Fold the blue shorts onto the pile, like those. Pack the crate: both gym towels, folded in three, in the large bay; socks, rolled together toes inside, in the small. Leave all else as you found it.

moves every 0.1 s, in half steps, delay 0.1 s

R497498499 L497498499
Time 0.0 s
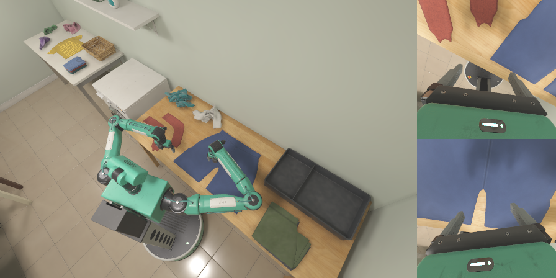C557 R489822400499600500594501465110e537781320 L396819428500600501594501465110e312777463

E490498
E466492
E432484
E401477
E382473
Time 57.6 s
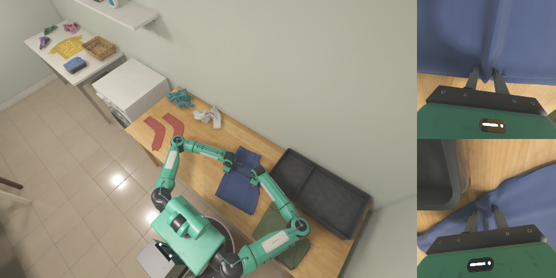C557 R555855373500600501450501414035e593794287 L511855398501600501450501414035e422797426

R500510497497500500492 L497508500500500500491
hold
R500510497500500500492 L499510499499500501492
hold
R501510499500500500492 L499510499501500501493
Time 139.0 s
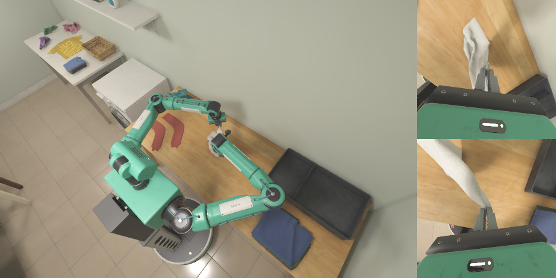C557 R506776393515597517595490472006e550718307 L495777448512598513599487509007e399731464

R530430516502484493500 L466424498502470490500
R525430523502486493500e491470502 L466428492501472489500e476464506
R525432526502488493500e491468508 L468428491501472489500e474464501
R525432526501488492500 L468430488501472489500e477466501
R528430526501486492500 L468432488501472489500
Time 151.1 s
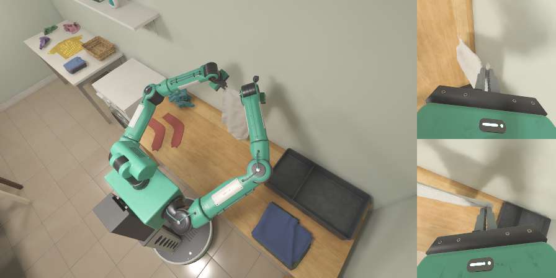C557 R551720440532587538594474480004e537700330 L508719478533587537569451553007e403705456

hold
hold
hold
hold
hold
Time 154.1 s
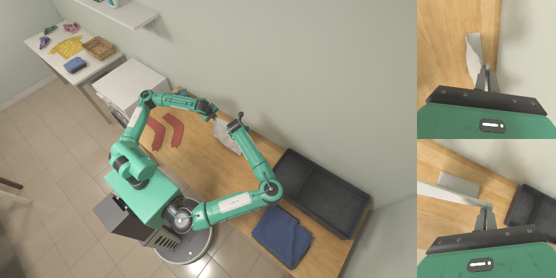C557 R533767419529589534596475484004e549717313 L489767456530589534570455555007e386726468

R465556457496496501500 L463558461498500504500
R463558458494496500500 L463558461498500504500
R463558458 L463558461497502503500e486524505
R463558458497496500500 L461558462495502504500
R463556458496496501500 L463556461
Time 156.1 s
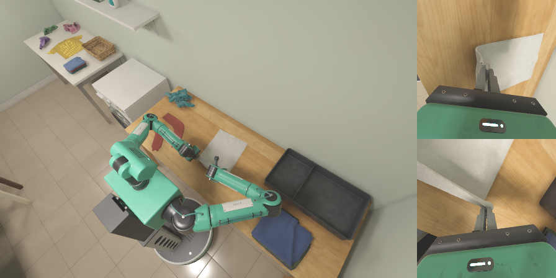C557 R498828378525593528596473506004e552746307 L454828416525592528573462557007e372777464

R470554465499492498500 L468554467e476558470
R472548468499494498500 L472548468e478550472
R483528480499496498500 L482528479e487530482
hold
L499500498
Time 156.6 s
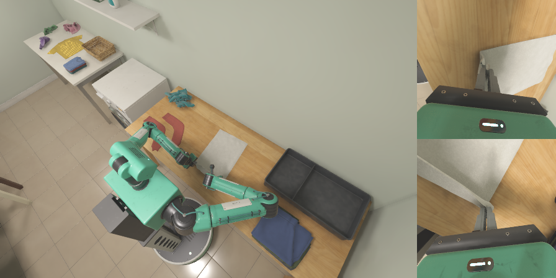C557 R492840371525593529595471511004e551756309 L448839409525592529573462557007e366792457

hold
R499498498
hold
R493504492499498498500 L496504498501506504500e497506497
R483516483499494498500 L492516494504516507500e491518489
R476524476497492497500 L491524489507522508500e487526485
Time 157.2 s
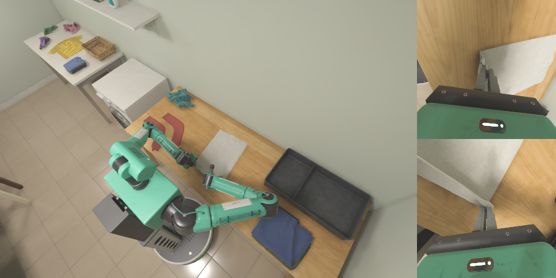C557 R491840371525593528595471511004e551756309 L448840410525593528574463556007e366792456

R476524473497494497500 L489526488507526508500e484528482
R476524473497494497500 L489524488507526508500e485520486
R475526474497492497500 L491526489507526508500
R480520480499492498500 L492520491505520506500
R491508489
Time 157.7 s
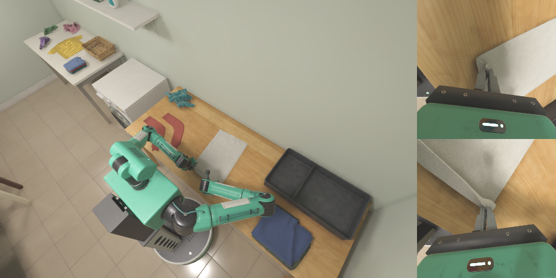C557 R485847364525593528593469518004e549763311 L445847407525593528587466535007e363798453

hold
hold
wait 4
R500500497
hold
hold
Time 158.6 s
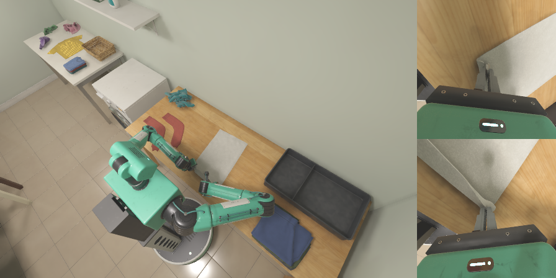C557 R484848363524593528593470519004e549764311 L445848406525593528589467531007e363798453

hold
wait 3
B497500500
B487500500
B472500500
R495494494 B459500499
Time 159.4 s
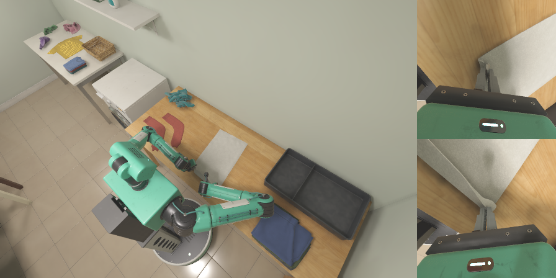C557 R482849361524593528593470520004e547764309 L443849404524593528589467532007e361798451

R493494492 B450500499
B447500499
B451500499
B463500500
B477500500
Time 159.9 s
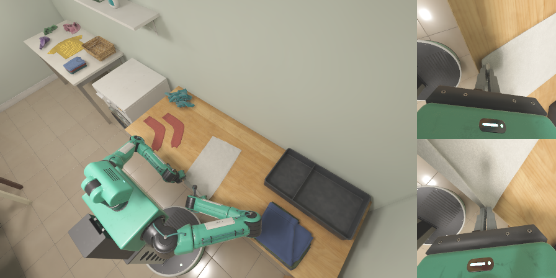C557 R464848340525593529593469519004e530764290 L425848383525593528589466531007e345798432

hold
hold
hold
hold
hold
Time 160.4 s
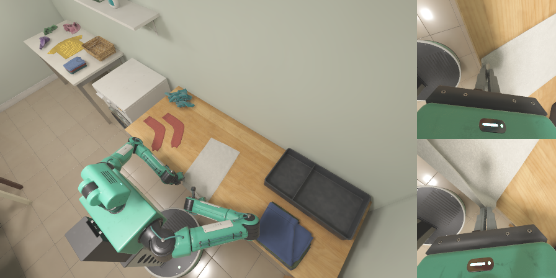C557 R463849338524593528593470519004e527764285 L424848382525593528589467531007e341798428

hold
hold
hold
L499498499500500500500
hold
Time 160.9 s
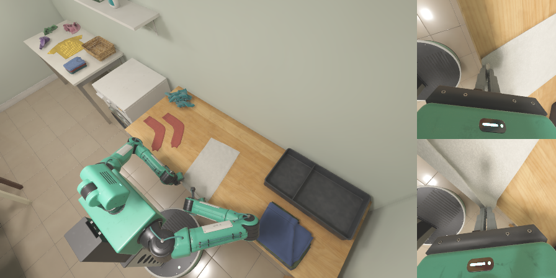C557 R462849338524593528593470519004e526764285 L423848381525593528589467531007e341798428

R497498497500500500511 L497498497500500500508
R496500496 L496500496
R495500494500500500517 L493502493500502500520
R493500493 L492502491
R493500493500500500515 L492500491500500500515
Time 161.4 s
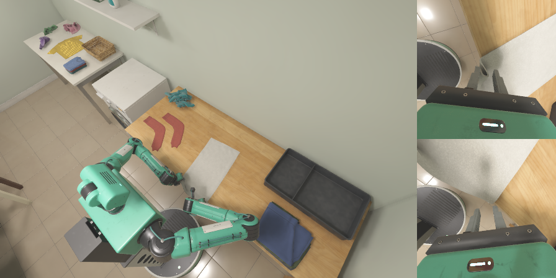C557 R462849337524593528593470519030e526764285 L422849380525593528589467531030e341798427

R493500493 L492500491
R491498490499500501500 L489500488499500501500
R483496483494500505500 L481496479494500505500
R477492477490500509500 L475492472491500511500
R477490475488500511500 L472490469489502512500e503500500
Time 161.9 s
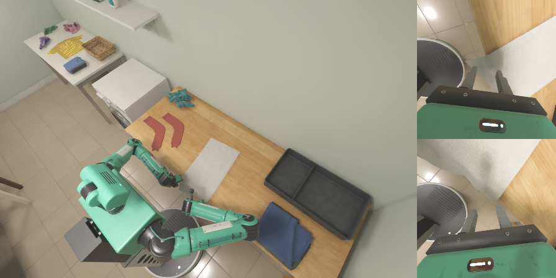C557 R459848334522594525594473520045e526765285 L419848376522594525590470532045e340800426

R487484477490500509500 L474484480488504511500e498490507
R512468484490506509500 L480468504491508511500e492474521
R536454492491510508503 L483454523492512509503e485462529
R543448497494510508500 L484448530492512509500e484456530
R543448494492510509500 L482446532492512509500e481454530
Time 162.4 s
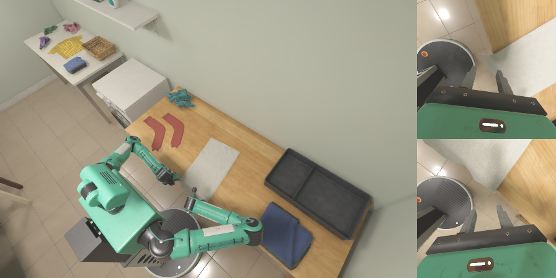C557 R462840329514598515597483517048e529757280 L413840376514598515594482528048e339795430

R543448494492512509500 L484446530492514509500e483454526
R543448494492512509500 L484448530494514508500e483454523
R544448496492512509500 L485448532494514508500
R536456495493510507503 L487458525494512508500
R519476497 L492478512
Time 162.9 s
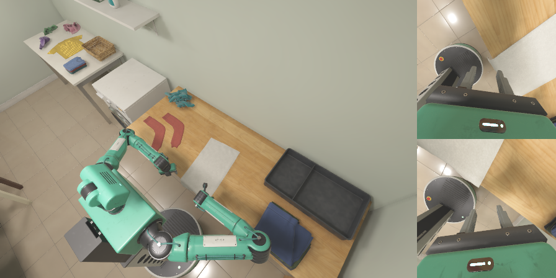C557 R474826328506600508600493507048e532742263 L410826385507599507598492516048e333783437

hold
hold
L499498499
hold
hold
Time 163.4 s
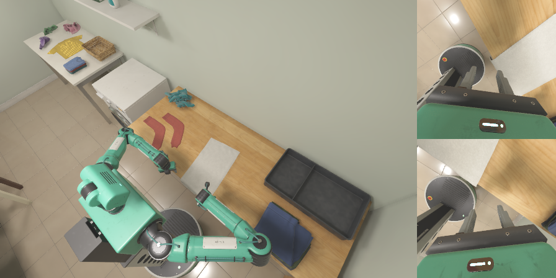C557 R475825328506600506600494506051e532740261 L409825386506600506599493515048e332781438

hold
hold
hold
L500500500
hold
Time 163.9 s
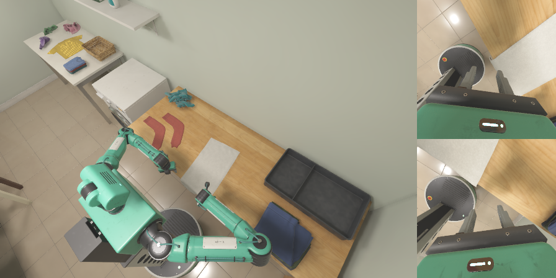C557 R475825328506600506600494506051e532740261 L409825386506600506599493515048e332781438

L499500499
hold
hold
R500504506501516501500 L503504500501516501500
R500510516501530501500 L508510503501532501500
R502512520501536501500 L511512506501538501500
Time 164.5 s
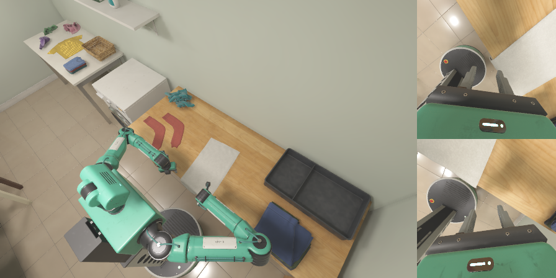C557 R475826329506600506600495498051e532741261 L410826386506600506600494507048e333781438

R502510520501536501500 L509512508501538501500
R500510518501536501500 L508510506500538500500
R499512517501536501500 L508510503500538500500
R500512518500536500500 L508512503501536501500e508488506
R502512517499536501500e498508525 L510512505501536501503
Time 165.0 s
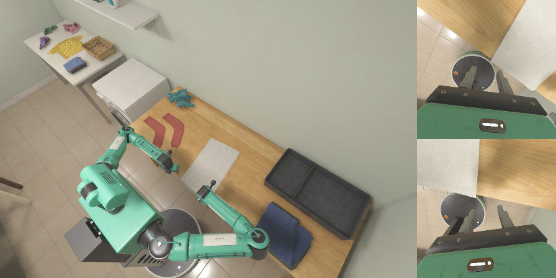C557 R476829335506600505593496464051e532745266 L413829388506600504595495471048e334779439

R502510520501536501500 L510510505500538500500
R500510518501536501500 L508510503500538503500
R502512517501536501500 L510510505500536503500
R502512517501536501500 L510510505500536500500
R500512518501536501500 L510512505500538500500
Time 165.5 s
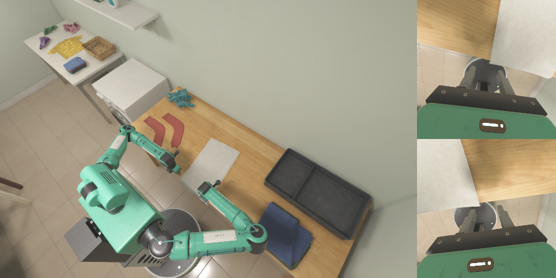C557 R477833340506600503576497435051e531749271 L416833389505600503579497439051e336776440

R500510518501536501500 L510512505501538501500
R502510520501536501500 L510510505501536501500
R500512518501536501500 L510510502501538501500
R500512518501536501500 L510512505500538500500e510488505
R502510517501536501500 L510512505500538500500
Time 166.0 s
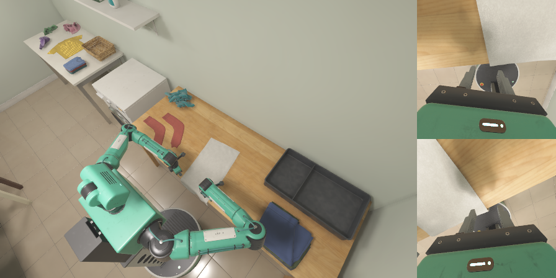C557 R477836346505600501549499413051e530753275 L419836391505600501552499415051e339775440

R502512517501536501500 L508510503501536501500
R500512518501534501500e496510517 L510510505501536501500
R500512518501536501500 L510510505501538501500
R502510517500536500500 L510510505500538500500
R502510517500536500500 L510512505500538500500
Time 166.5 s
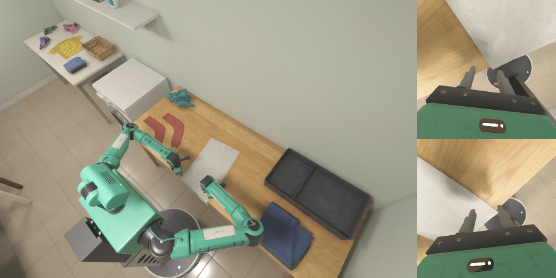C557 R478840351503600500516500401051e529757279 L422840393503600500519500402051e342773441

R502510520501536501500 L508512503501536501500
R500512518501536501500 L510510505501536501500
R502512517501534501500 L510510505501536501500
R503510519501534501500 L510512505501538501500e518490503
R500512518501536501500 L510512505500538500500e520488501
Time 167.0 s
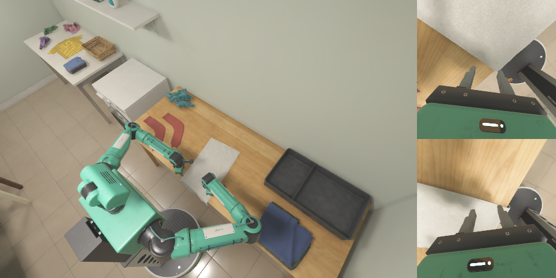C557 R479843357502600500482500402051e528762282 L425843394502600500483500401051e345772441

R500512518501536501500 L510510505500536500500
R503510519501536501500 L510510505501536501500
R500510518501536501500 L510510502501538501500
R500510516501534501500 L508510503501534501500
R501506510500520500500 L504506502500520500500
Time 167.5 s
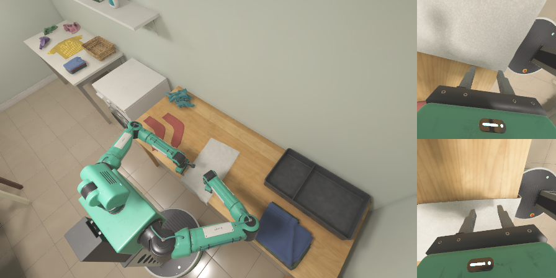C557 R479847362500600500450500414051e526766285 L428847396500600500450500414051e350770441

L500500500500508500500
hold
hold
hold
hold
R500526497 L500526500
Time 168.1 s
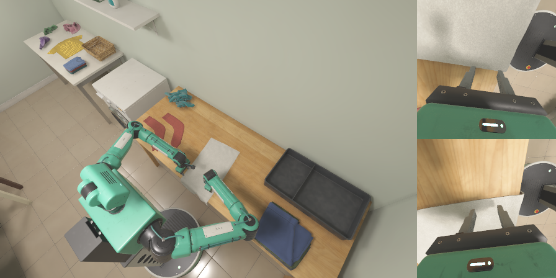C557 R479847363500600500445500417051e525768286 L428847396500600500444500417051e351769441

R500548494 L499550499
R500542494 L497542497
R499520499 L500520500
R499512499 L499512499
R499512499e500500506 L499510499
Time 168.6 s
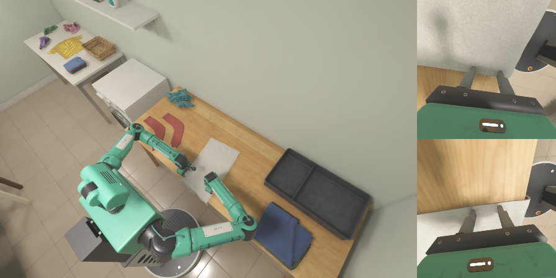C557 R480855363500600500445500417051e524771286 L428856396500600500444500417051e352773440

L499508499
hold
hold
hold
R499512499500500500494 L499508499500500500493
